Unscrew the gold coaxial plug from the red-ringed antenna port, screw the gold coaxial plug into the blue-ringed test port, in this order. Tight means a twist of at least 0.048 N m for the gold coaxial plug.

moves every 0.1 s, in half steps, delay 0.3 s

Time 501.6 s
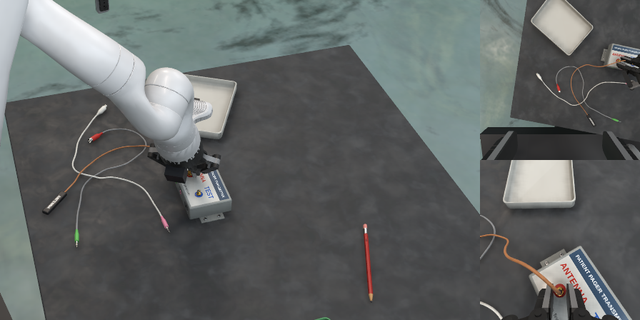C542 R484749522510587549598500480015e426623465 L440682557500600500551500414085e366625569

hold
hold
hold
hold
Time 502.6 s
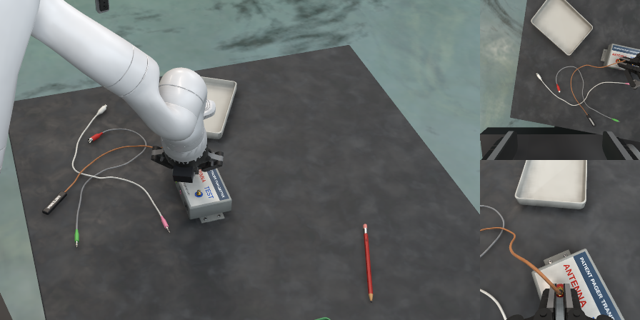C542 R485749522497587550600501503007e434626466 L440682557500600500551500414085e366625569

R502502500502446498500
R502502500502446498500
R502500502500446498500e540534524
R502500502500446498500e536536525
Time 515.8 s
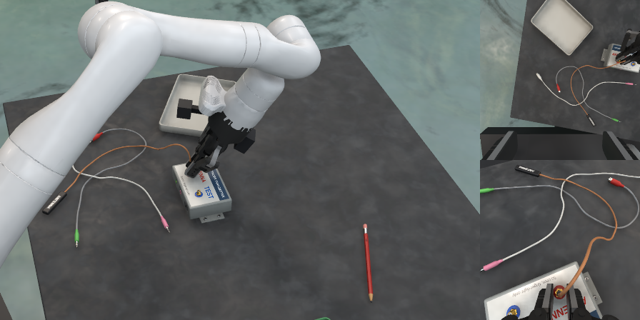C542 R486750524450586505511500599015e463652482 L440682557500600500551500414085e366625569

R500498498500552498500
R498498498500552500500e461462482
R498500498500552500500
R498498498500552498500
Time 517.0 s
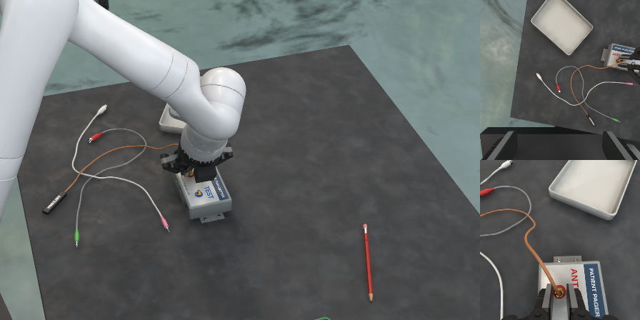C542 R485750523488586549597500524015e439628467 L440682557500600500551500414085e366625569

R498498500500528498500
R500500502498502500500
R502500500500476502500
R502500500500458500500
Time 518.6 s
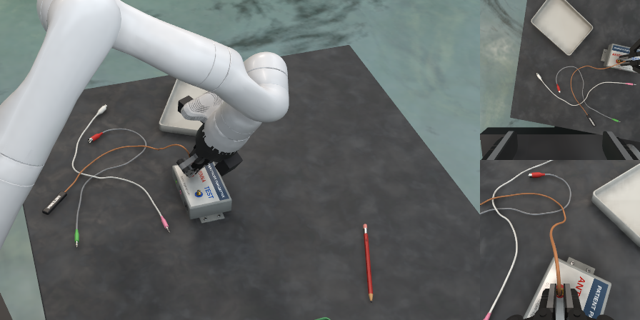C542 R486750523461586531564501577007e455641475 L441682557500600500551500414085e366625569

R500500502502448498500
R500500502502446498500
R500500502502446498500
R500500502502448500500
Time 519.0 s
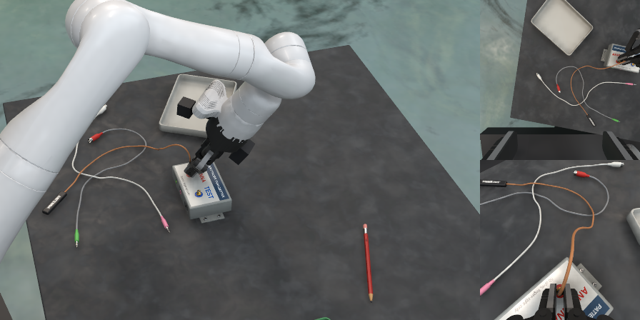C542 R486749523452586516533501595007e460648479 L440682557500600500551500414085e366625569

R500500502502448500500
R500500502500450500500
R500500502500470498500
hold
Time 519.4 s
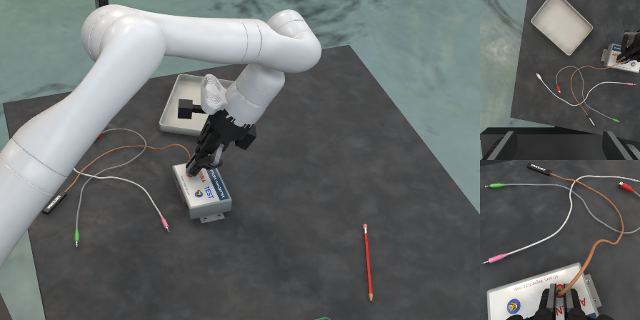C542 R486749524450586495491500600007e464657486 L440682557500600500551500414085e366625569

R500500500502500500500
hold
hold
R500500500500502500507
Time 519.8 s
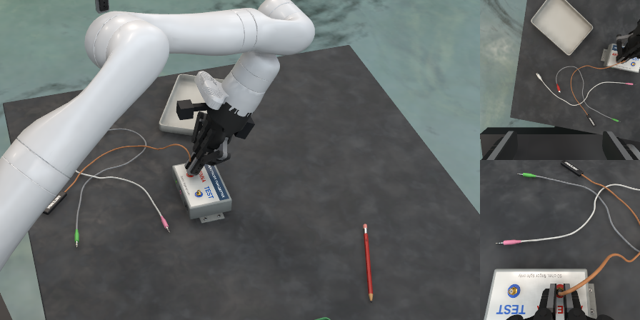C542 R486749524453587483468501595007e464661490 L440682557500600500551500414085e366625569

R500500500500506500500
R500500500500510500500
R500500500500514500500
R500500498500528500500
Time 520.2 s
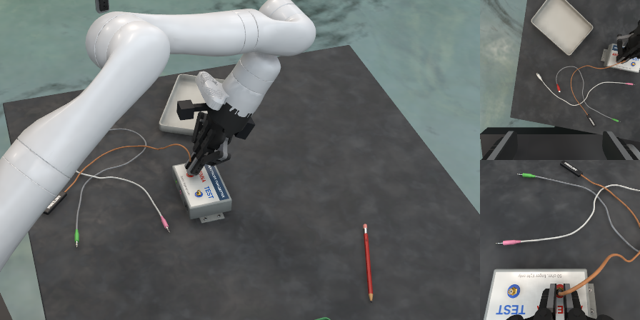C542 R486749524452586484469500595007e464661490 L440682557500600500551500414085e366625569

R501500496500544500500
R503500496500554500500
R498498498502554500500
R498498498502552498500e477456471
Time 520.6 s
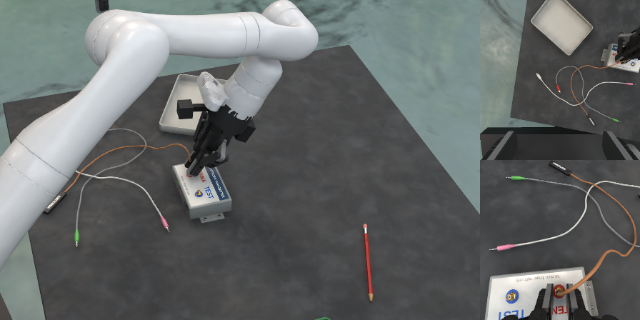C542 R486750524451586490481500598015e464659487 L440682557500600500551500414085e366625569

R501498496500554498500
R498500498500554500500
R501500496500552500500
R501498496500552500500
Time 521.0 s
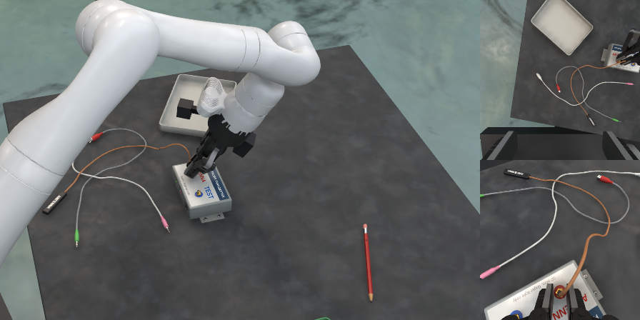C542 R486750523451586511521500598015e462650480 L440682557500600500551500414085e366625569

R498498500500552500500
R498498498500552498500
R496498497500552498500
R496498497500552498500
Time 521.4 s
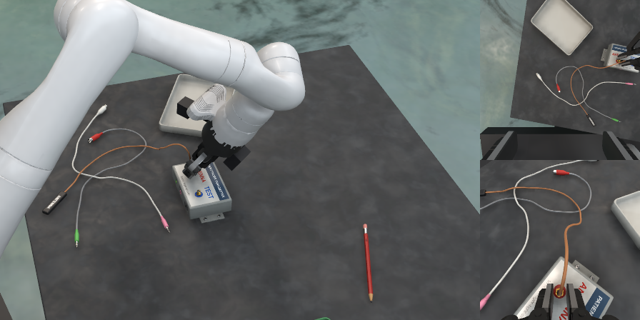C542 R486750523459586529558501581015e456641474 L440682557500600500551500414085e366625569

R498500498500552500500
R496500499500552500500
R498500498500554498500
R496498499498552498500
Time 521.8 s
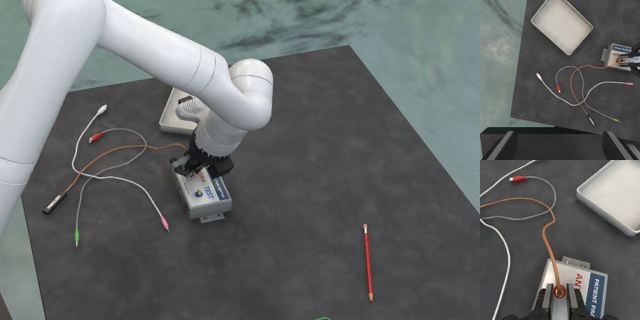C542 R485750523476586544588500548015e444631468 L440682557500600500551500414085e366625569

R498498500498552500492
R496498501500552500500
R498500500500548498500
R498500500500528498500
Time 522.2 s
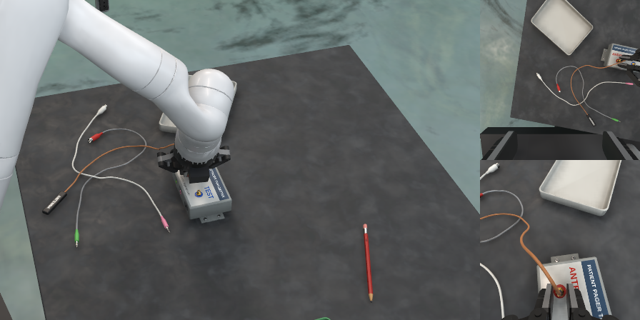C542 R485750522493587550599500514015e436626465 L440682557500600500551500414085e366625569

R500500500498504500500
R502500500498478500500
R502500500500458500500e536516513
R504500503502448500500
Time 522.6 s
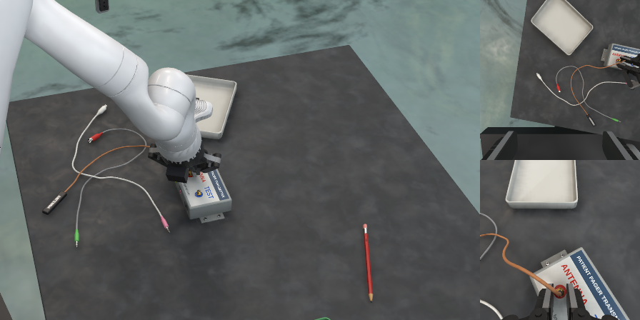C542 R484749522509586550598500482010e427623463 L440682557500600500551500414085e366625569

R504500503500446498497
R504500503500446498500
R502500502502446498500
R502500502502446498500
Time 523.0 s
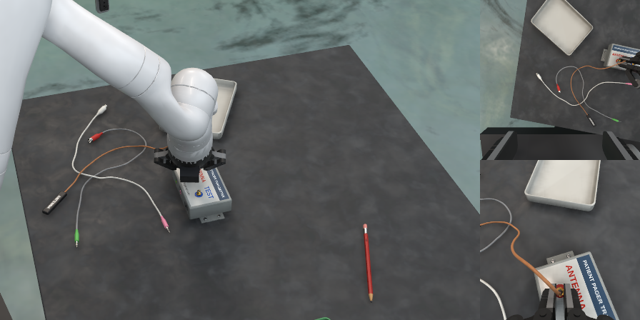C542 R485749522495587550600501508008e434626466 L440682557500600500551500414085e366625569

R502500502500446498500
R502500502502446498500
R502500502502448498500
R502500502502448498500
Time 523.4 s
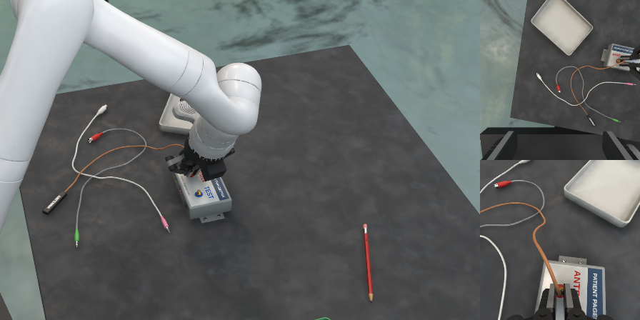C542 R485749522475587543587501549008e446632469 L440682557500600500551500414085e366625569

R502500502502448498500
R502500502502448498500
R502500502502448498500
R500500502502446500500
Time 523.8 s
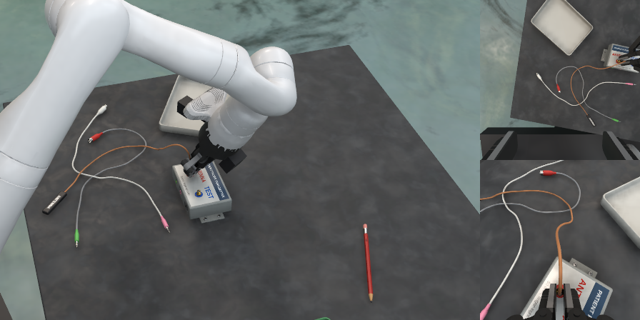C542 R486749523458587527556501583008e457643475 L441682557500600500551500414085e366625569

R500500502502446500500
R499500504502448498500
R500500502502448498500
R500500502502446500500
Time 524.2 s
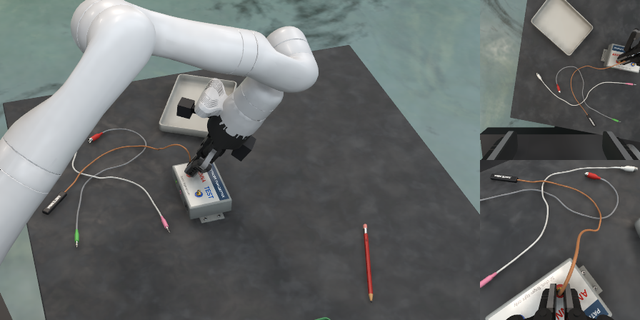C542 R486749523451586510522501598008e462650480 L441682557500600500551500414085e366625569

R500500502502450500500
R500500502502470498500
hold
hold
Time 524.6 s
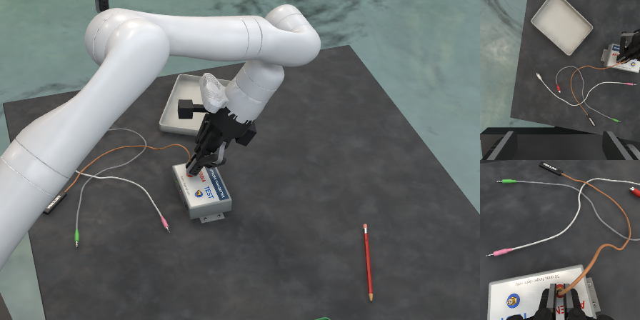C542 R486749524450586490481500598008e465659487 L441682557500600500551500414085e366625569

R500500500500502500500
hold
R500500500500500500507
R500500500500502500500
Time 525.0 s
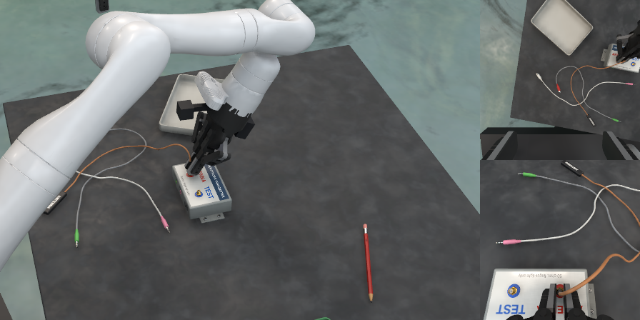C542 R486749524453587484467500595007e464661489 L440682557500600500551500414085e366625569

R500500500500506500500
R500500500500510500500
R500500500500514500500
R500500498500528500500e496482487
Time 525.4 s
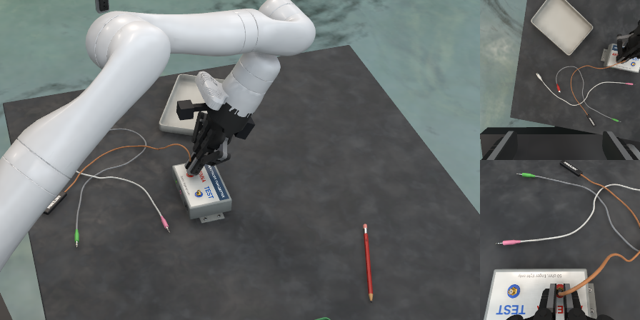C542 R486749524452587485470500595007e465661489 L440682557500600500551500414085e366625569

R501500496500546500500e492468476
R501498496500552500500
R500498498502554500500
R500498498502554500500
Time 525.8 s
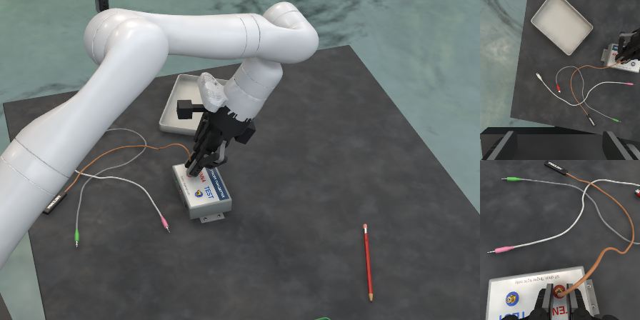C542 R486750524450587495491501600015e464657486 L440682557500600500551500414085e366625569

R501500494500552500500
R498500498500552500500
R498498498500552498500
R501498496500552498500
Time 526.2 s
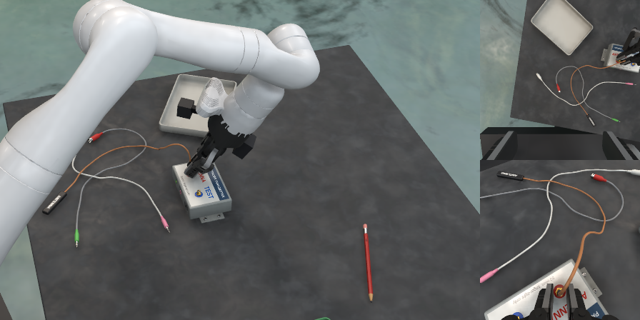C542 R486750523452586515531500595015e461648479 L440682557500600500551500414085e366625569

R498498498500552500500
R498500498500554500500
R498498498500554498500
R496498499500552498500
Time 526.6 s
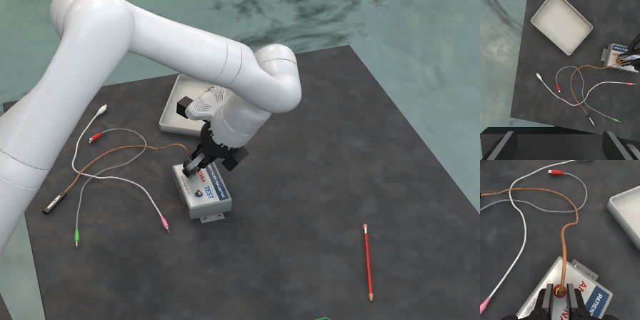C542 R486750523460586531562500579015e456641474 L440682557500600500551500414085e366625569

R496498499500552500500
R498500498500552500500
R496500499500552498500
R496498499500552498500
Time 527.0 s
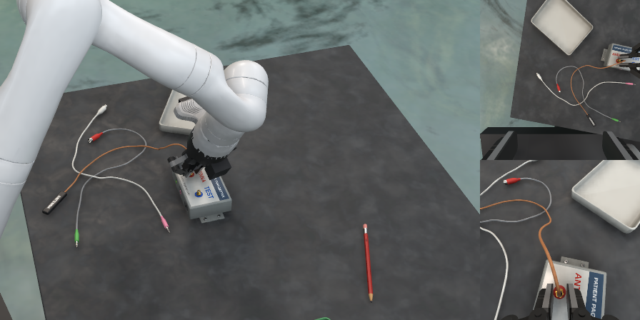C542 R485749523478586545590501543015e444631468 L440682557500600500551500414085e366625569

R496498499498552500492
R498500500498552500500e444480495
R496500501500548500500e447482498
R498500500500528498500
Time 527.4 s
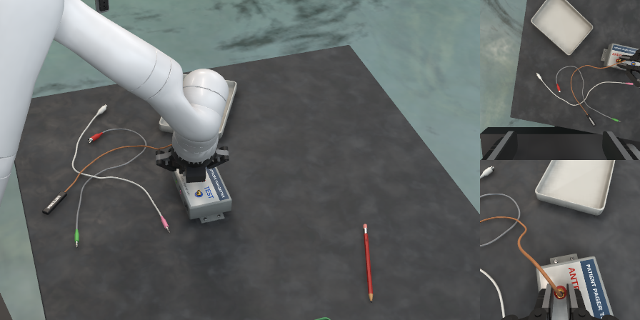C542 R485749522498587550600501504015e434625464 L441682557500600500551500414085e366625569

R500500500498502500500
R502500500498476500500
R502500500500458500497
R502500500502450500500
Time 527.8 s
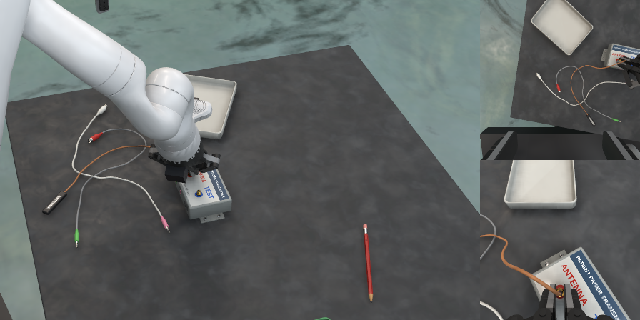C542 R484750522510586550598500482008e427623464 L441682557500600500551500414085e366625569

R502500500500446500500
R502498500500446498500
R502500500500446498500
R502500500502446498500
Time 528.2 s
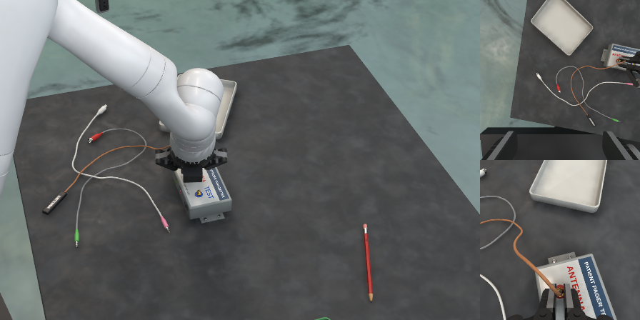C542 R485750522492587550599501514008e434626465 L441682557500600500551500414085e366625569

R502500500502448498500
R502500500502448498500
R502498502500448498500
R502498502500446498500
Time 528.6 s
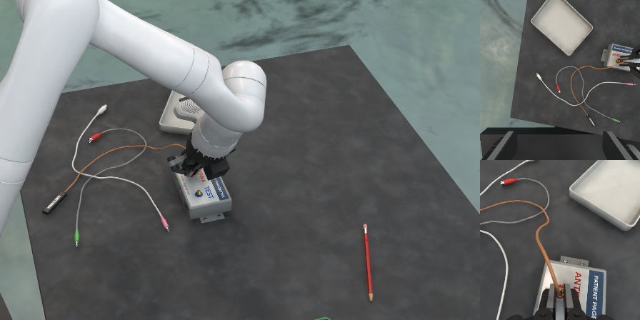C542 R485750523472587542585501553008e446632469 L441682557500600500551500414085e366625569

R502500502502446498500
R502500502502448498500
R502498502502448498500
R502498502502446500500
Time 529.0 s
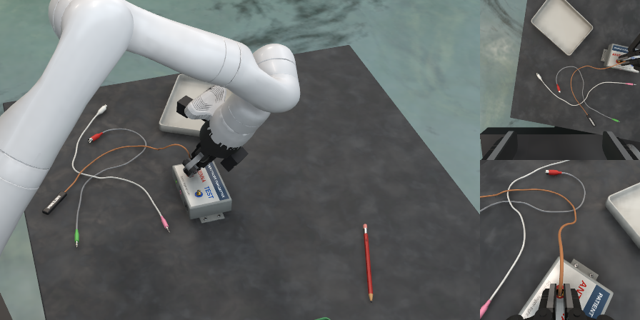C542 R486750523457587525551501586008e457643475 L441682557500600500551500414085e366625569

R502498502502446500500
R502498502502448498500
R500500502502448498500
R500500502502446498500
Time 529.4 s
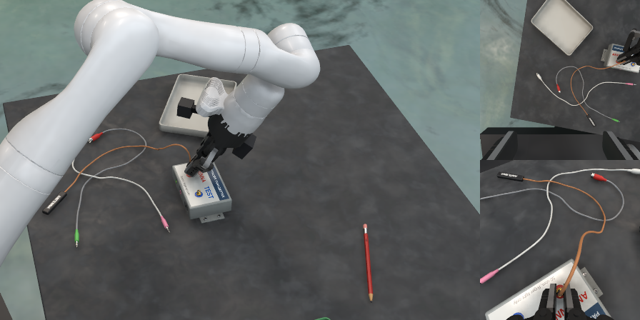C542 R486750524450586505512501599008e463653482 L441682557500600500551500414085e366625569

R500500502502450500500
R500500502502470500500
hold
hold
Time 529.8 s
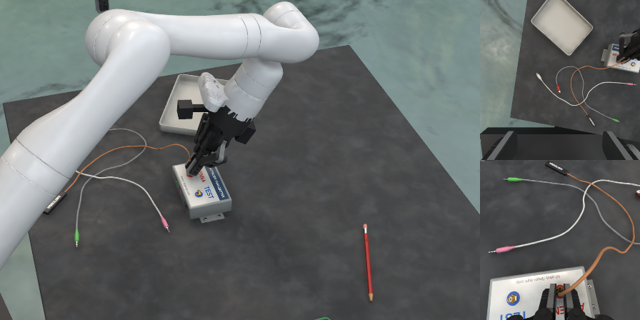C542 R486749524451586487476501597008e465659487 L440682557500600500551500414085e366625569

hold
R500500500500504500507
R500500500500506500500
R500500500500508500500
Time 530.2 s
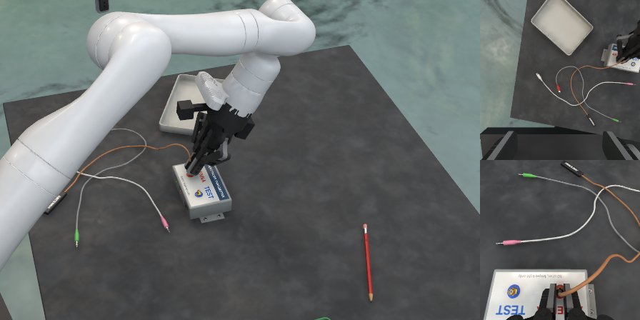C542 R486749524452586484468500595008e465661489 L440682557500600500551500414085e366625569

R500500500500514500500
R500500498500530500500e495480485
R500500498500546500500
R502498498500552500500
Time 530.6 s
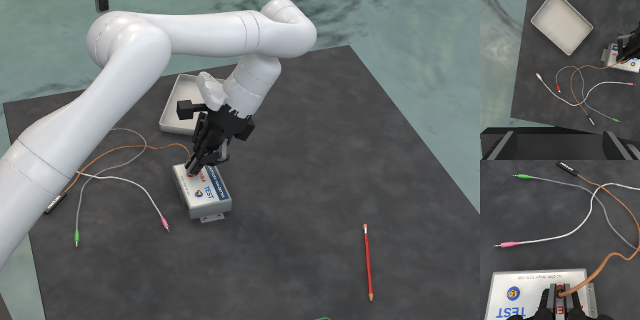C542 R486749524452586486473500596009e465661489 L440682557500600500551500414085e366625569

R500498498500552500500
R501498496500552498500
R501498496502554498500
R498498498502554500500
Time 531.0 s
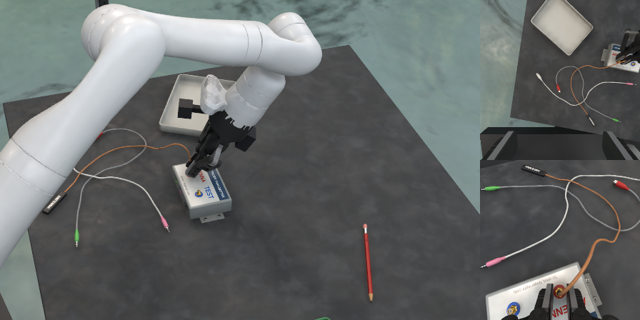C542 R486750524450586502506501600015e464655484 L440682557500600500551500414085e366625569

R499500496500552500500
R498500498500552500500
R498498498500552498500
R498498498500552498500
